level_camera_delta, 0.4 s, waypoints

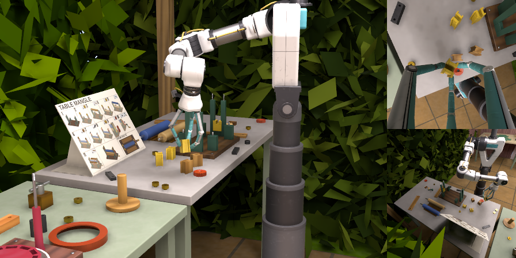R -30 507 1873, -10 96 26, 95 2 31, 34, tips 0 -25 199, 19 11 199, -20 11 199. Base. Camera 634, 0 24 97, 100 1 0

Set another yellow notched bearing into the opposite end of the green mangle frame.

R506471562500559498485t500512497i495492498m506491498
